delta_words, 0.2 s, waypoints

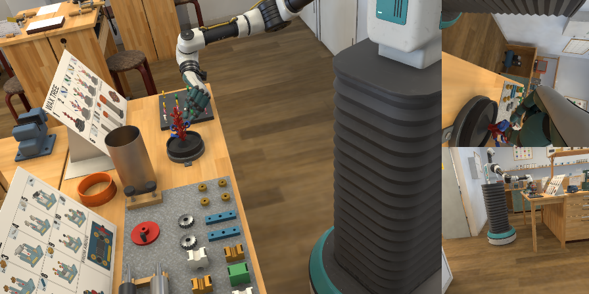R -215 702 1098, -49 57 -66, 80 0 -59, 2, tips 15 33 124, 16 58 126, 6 43 74, -10 40 66, -21 39 60. Base. Camera 1657, -10 60 79, 99 16 0

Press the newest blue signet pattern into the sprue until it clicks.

R left 1 down 1 near 1 close 2t499504500i500494500m500500500r500500499l500500500 B500500500
